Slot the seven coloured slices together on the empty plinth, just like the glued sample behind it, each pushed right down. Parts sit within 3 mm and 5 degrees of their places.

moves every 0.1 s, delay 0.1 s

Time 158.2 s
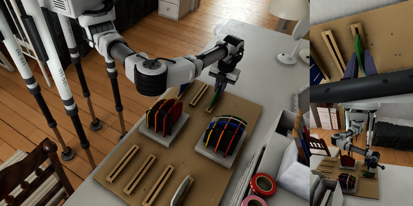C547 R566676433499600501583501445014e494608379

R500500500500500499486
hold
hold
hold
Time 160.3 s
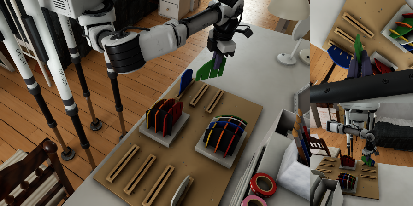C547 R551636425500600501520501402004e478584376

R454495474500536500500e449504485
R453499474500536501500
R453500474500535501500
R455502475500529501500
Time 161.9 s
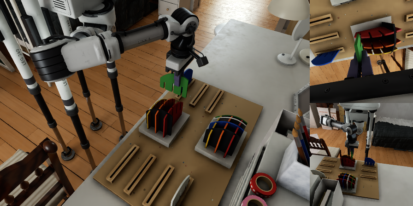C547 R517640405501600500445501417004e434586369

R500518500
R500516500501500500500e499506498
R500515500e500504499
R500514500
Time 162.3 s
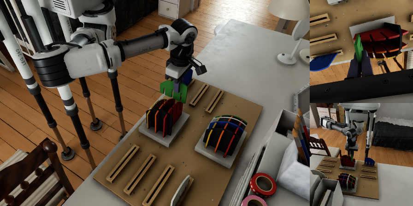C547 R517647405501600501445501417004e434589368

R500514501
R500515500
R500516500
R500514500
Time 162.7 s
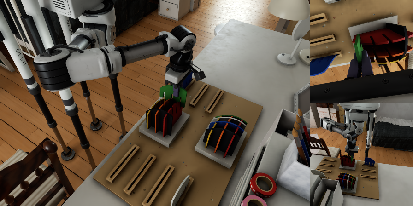C547 R517653406501600501445501417004e435591367

R500511500
R500507500
R500504500
hold
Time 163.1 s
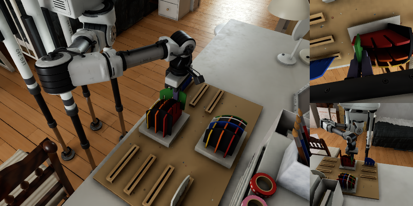C547 R517656406501600502445502417004e435593367

hold
R500504500
R500507501
R500510501
R500512501
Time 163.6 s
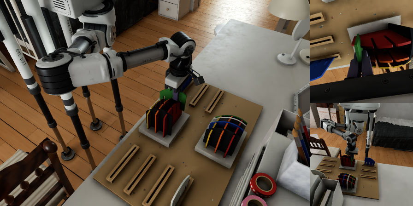C547 R517657406501600501445502417004e435594367

R500514500
R500515500
R500515500e502502500
R500514500499500500500e501502499
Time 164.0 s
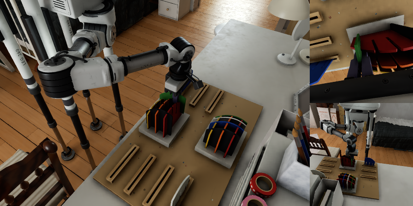C547 R517662406500600502445502417004e435597366

R500514500e503504499
R500514500
R500515500
R500515500
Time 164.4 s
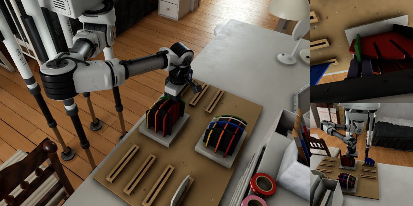C547 R517667406501600501445501417004e436598366

R500514500
R500512500
R500512500
R500513500
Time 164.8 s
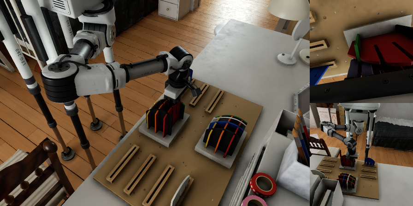C547 R517670406501600501445501417004e437600365

hold
hold
R500507500
R500503500500500501511
R500502500
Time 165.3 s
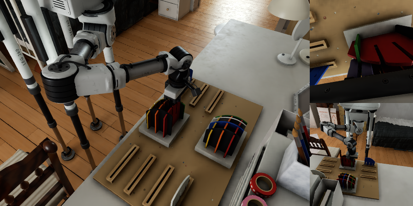C547 R517670406501600501445501417004e436600365

hold
hold
hold
hold
R500492500
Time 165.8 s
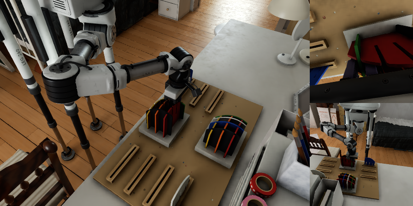C547 R517670406500600501445501417015e437600365

R500483500
R500469500e497482504
R500458501501498500500e495479505
R500450501501491500500e497479506
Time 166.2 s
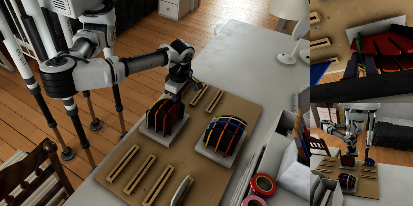C547 R517661406500600501445501416015e436596366

R501450505500482500504
R506464518500471500500
R511482533500463500509
R514495541500460500500e539503498
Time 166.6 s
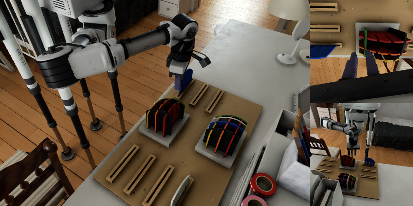C547 R519644411501600501473501404024e437590367

R514499543500459500504e543503500
R514500544500459500500e546504502
R514500544500460500500e548506504
R514501543500460500500e549506508
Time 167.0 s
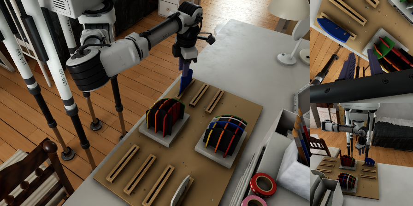C547 R524643429500600501532501405028e455591368

R514503541500460500500e547507510
R512513534500464500500
R508523524500471500503
R504525512500483500500
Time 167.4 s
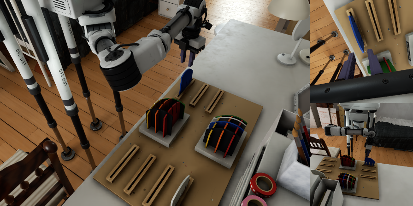C547 R529646445499600501577501436028e474595372

R502519504500493499500
R500510500
hold
hold
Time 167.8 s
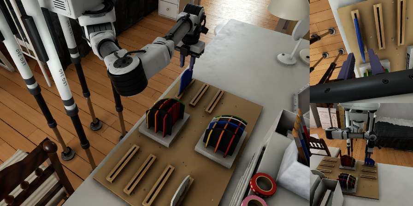C547 R530653446500600501583500445031e479600372

R500500500
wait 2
R500506500500500500497
R500513500500500501492
R500523500e502509499
R501531500500500500488e502512499
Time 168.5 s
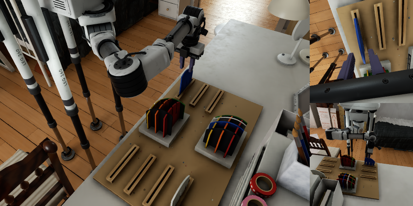C547 R530656446500600501583501445031e479601372

R500536500e502516499
R500535500500500500495e502517499
R500527500e501512499
R500517500
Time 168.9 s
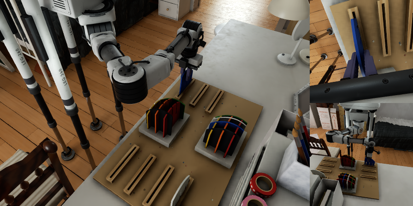C547 R530669447499600501583501445014e480607371

R500508500
hold
hold
R500499500500500500486
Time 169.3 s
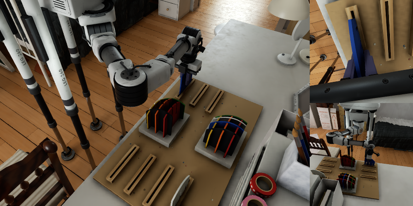C547 R530674447499600501583501445014e480610371

hold
hold
hold
hold
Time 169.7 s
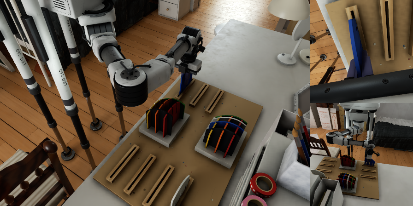C547 R530674447499600501583501445004e480609371

hold
R500496500
R500490500
R500484500
R500478500500499500500
R499467499500496500500
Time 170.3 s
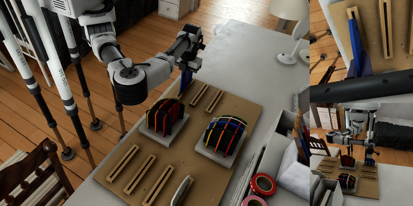C547 R530670447499600501583501445004e480608371

R499457498500491500500e496481501
R497452495500482500500e492479500
R496451492500474500500e490483499
R494451487500469501500e488486498
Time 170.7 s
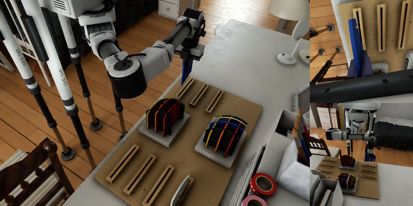C547 R529654445500600501590500457004e478601371

R492453482500468501500e479479497
R489458475500468500500e468473497
R486464468500467500500e460478495
R483473461500467500500e455486495
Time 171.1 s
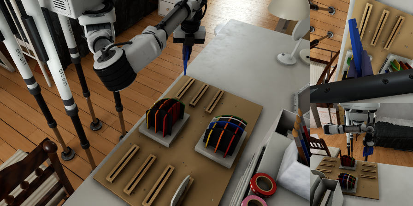C547 R526634438500600501600500501004e469592370

R482483457500467500500e452493495
R481491454500467500500e448493498
R480496452500467500500e449499499
R480499452499468500500e452502501
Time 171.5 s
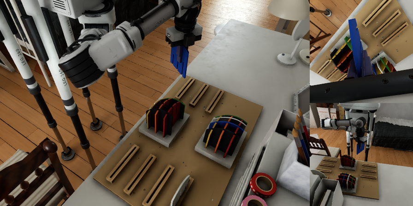C547 R519626420500600501588499547004e448588368

R480500453499470500500e455502503
R481501455499476500500e459499506
R483502459500483500500e463491510
R489506472500491500500e475494508
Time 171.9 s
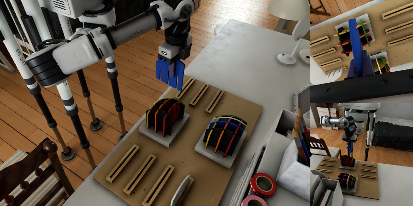C547 R511626400500600501562499579004e429589369

R494508485e488501503
R498507494499499500500
hold
hold
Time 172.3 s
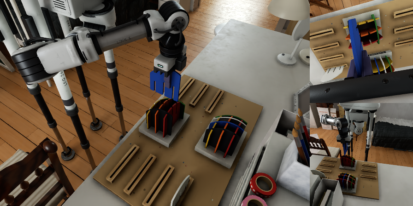C547 R508628392500600501555499583004e422588371

hold
R500502501
R500505501
R500511500
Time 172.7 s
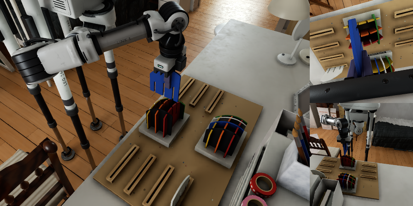C547 R508629392500600501555499583004e422588371

R500516500
R500518500e498506499
R500517500
R500514500
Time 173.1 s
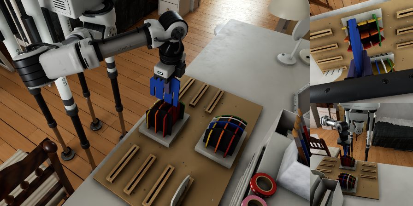C547 R508636392500600501555499583004e422591370

R501513500
R500512500
R500512500
R500514500500500500500
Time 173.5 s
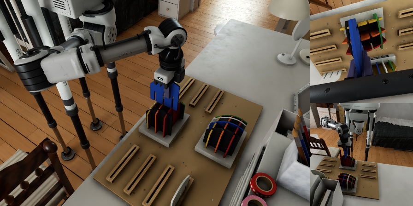C547 R508640392501600500555499584004e421594369

R500516500
R500516500e499504499
R500515500
R500515500
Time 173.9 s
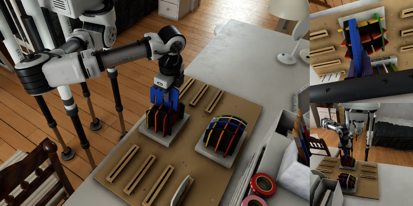C547 R508646392501600500555499584004e421596369

R500515500
R500513500
R500510500
R500507500
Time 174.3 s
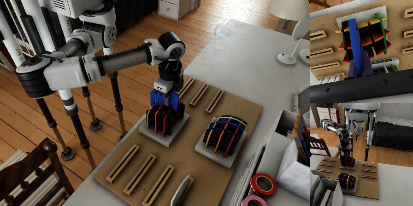C547 R508650392501600500555499584004e421598368

hold
hold
hold
R500505500
R500508500
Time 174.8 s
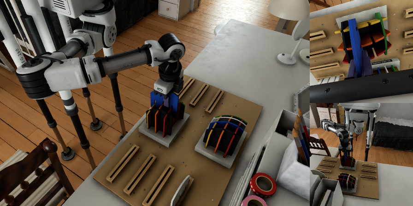C547 R508651392501600500555499584004e421599368

R500512500
R500515500
R500517500e499506499
R500517500e499505499
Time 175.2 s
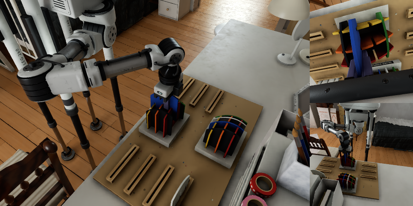C547 R508655393501600500555499584004e421601368

R500517500e500506499
R500517500
R500517500
R500517500
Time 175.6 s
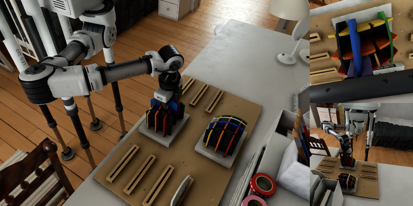C547 R508661393501600500555499584004e421603367

R500517500
R500517500
R500516500
R500515500
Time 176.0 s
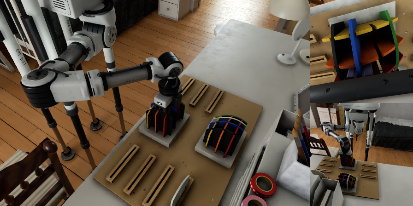C547 R508667393501600500555499584004e421607367

R500512500
R500510500
hold
hold
R499506500e500498501
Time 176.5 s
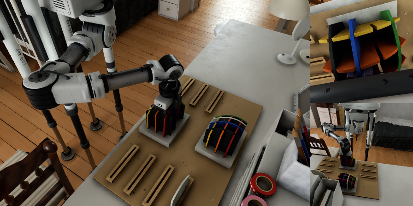C547 R508669393501600501555499584004e422608367

R499503500500500500511
R499502500
hold
hold
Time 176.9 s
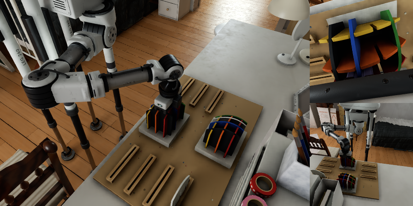C547 R508669393500600501555499584010e421607367

R500500500
hold
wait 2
R500493500
R500484500
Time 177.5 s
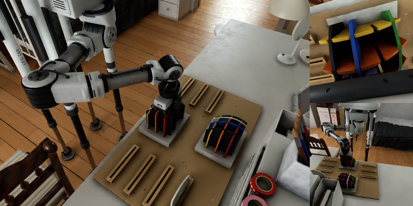C547 R508669393501600501555499584015e421607367

R500470501
R500458501e501479503
R500450500500501500500e501475504
R501450497500503500503e502474505
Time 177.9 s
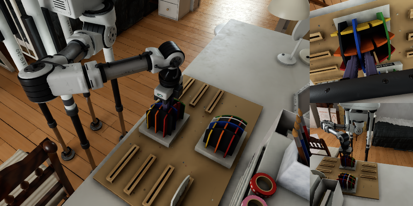C547 R508655393501600500555499584015e421602368

R502464480500510500500e498483504
R502479461501518500506e496489504
R502492449501527500500e496493503
R503498447500533500504e499494502
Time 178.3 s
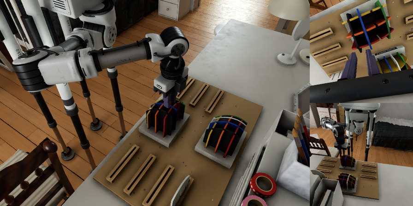C547 R509641382501600501570499572021e420594369

R504500446500535500500e503494501
R503500446500535500503
R503500446500535500500
R503500446500535500500e513498497
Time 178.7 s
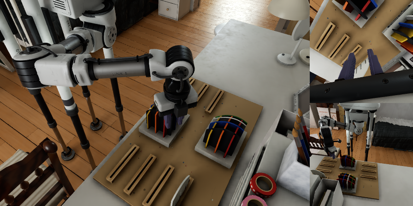C547 R511641359501600501596499529028e421592370

R504501446499535500500e516496497
R503502446499535501500e520497496
R503507447500535501500e522502495
R503513449500534500503e521506495
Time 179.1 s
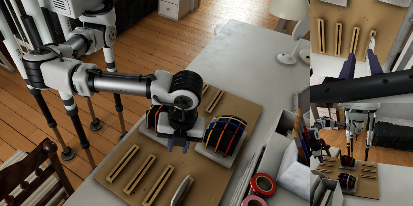C547 R512642337500600502598501479028e427591369

R503524458499527500500
R502532468499519500500
R502530482499510500500
R501522493499504500500
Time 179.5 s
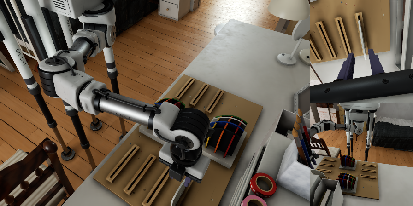C547 R513652321500600502584501446031e435596366

R501510499
R500504500
hold
hold
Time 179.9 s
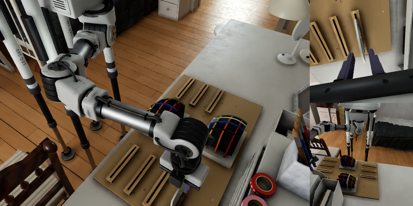C547 R514656320500600501583501445031e436599365

R500505500500500500497
R500511500e499502500
R499521500e498507499
R499529499e499512498
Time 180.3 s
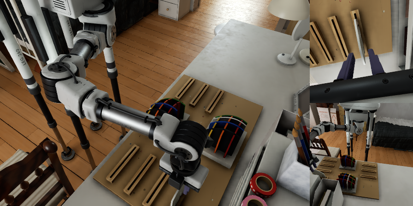C547 R514659320500600501583501445030e436600365

R500534499500500500490e499516498
R500533500500500500486
R500525500
R500516500
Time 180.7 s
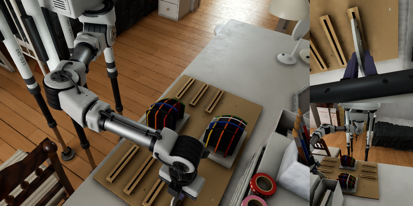C547 R513673320500600501583501445014e436605365

R500507500
hold
hold
R500500500500500500486
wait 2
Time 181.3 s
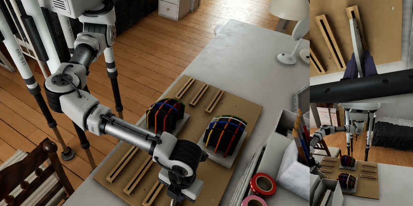C547 R513675320500600501583501445014e435608364

hold
hold
hold
hold
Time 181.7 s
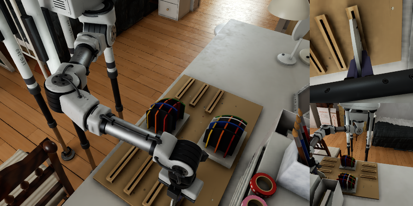C547 R513676320500600501583501445004e435608364

hold
R500495500
R500489500
R500481500
R500475500500499500500e502485501
R500463502500496500500e500478503
